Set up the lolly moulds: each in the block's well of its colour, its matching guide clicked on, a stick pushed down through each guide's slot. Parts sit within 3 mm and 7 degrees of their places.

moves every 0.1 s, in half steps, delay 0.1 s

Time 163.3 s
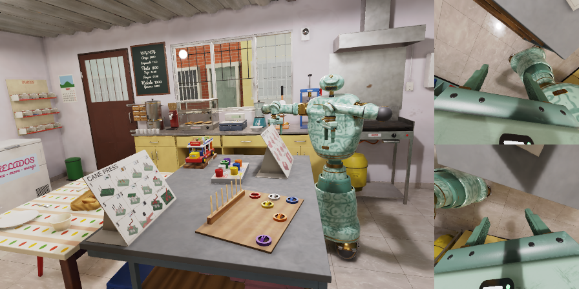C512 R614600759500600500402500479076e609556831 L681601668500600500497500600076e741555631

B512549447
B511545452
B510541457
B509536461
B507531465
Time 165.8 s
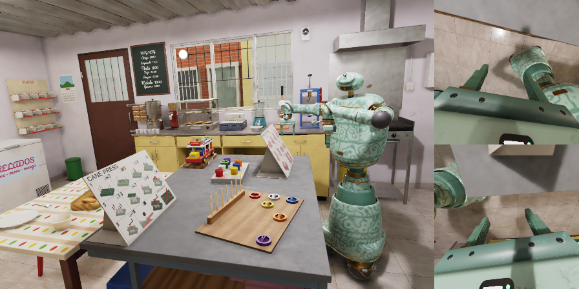C512 R633601745500600499401500514076e655556814 L664600636500600500531500595076e707555580

B513543481
B514546479
B515549477
B516553476
B517556475
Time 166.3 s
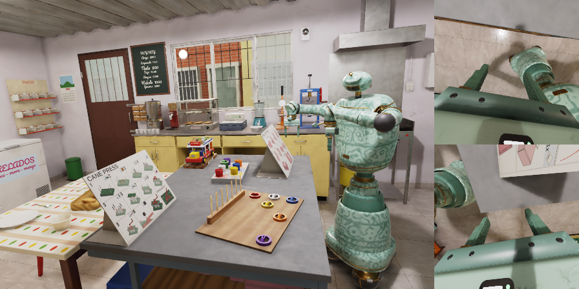C512 R636600727500600499402500522076e663556795 L659600616500600500538500592076e697555558

B518558474
B519560473
B519563472
B520565471
B520566471
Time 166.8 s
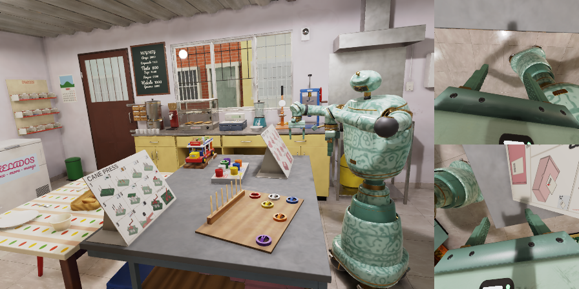C512 R638601704500600499405500532076e672556769 L649600591500600500548500588076e682555529

B521568470
B521569469
B521569469
B522570469
B522570469
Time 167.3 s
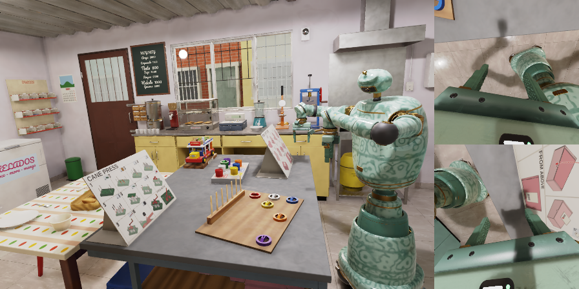C512 R637600677500600500410500543076e679556738 L635600563500600500558500582076e661555499

B522570469
B522570469
B522570468
B521568469
B521567470
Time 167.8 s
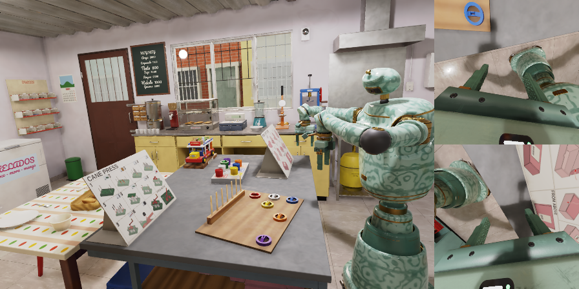C512 R633600649500600500415500553076e682556705 L617601537500600500567500574076e635555470

B520566471
B520565471
B519562472
B518560473
B517558475
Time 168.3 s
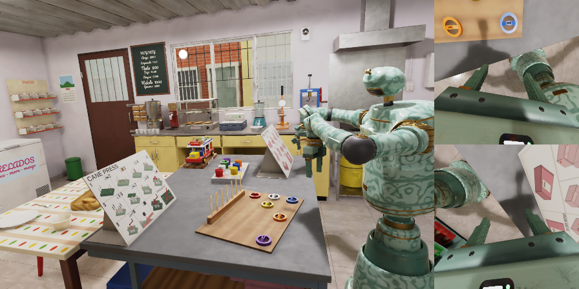C512 R627600625500600500422500562076e682556675 L598601515501600500575500566076e608555447

B517556476
B516552477
B515549478
B514546479
B513542481
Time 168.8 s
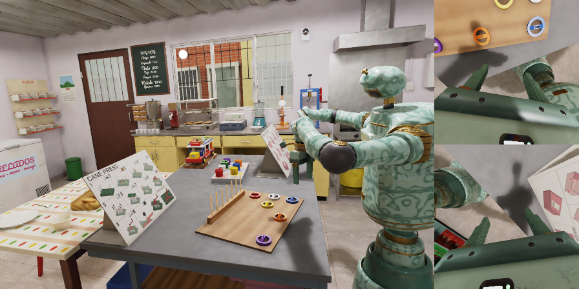C512 R619600606500600500428500569076e678556649 L581601499500600500581500559076e584555429

B512539483
B510535484
B509531486
B508527488
B507523490
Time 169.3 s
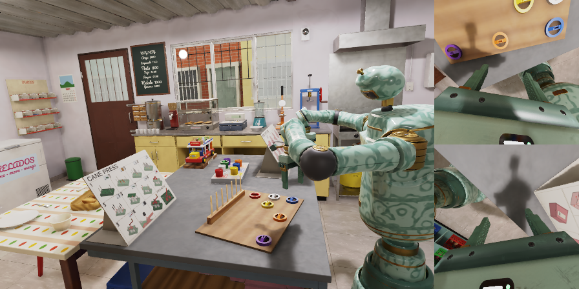C512 R613600593500600500432500574076e675556632 L569600489500600500584500554076e566555419

B505519492
B504514494
B503509495
B501505497
hold
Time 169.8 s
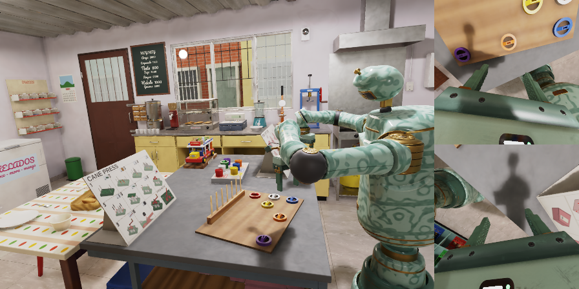C512 R611600588500600500434500575076e673556625 L563601485500600500586500552076e558555415

hold
hold
hold
R494502486 L492512492
R485506470 L486522486
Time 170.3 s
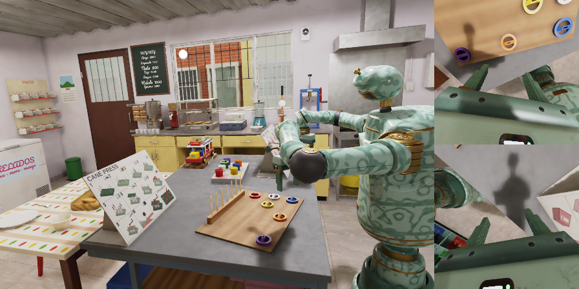C512 R611601588500600499434500575076e673556624 L563601485500600500586500551076e557555414

R472512447 L485526482
R462516429 L484524484
R458518421 L490516490
R460518423
R472514439
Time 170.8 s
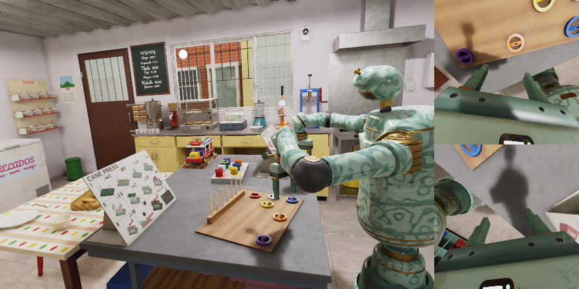C512 R601605571500600500434500575076e656556621 L560607481501600500586500551076e559560410

R483508461
R491504482
hold
R502498500500500500500
hold
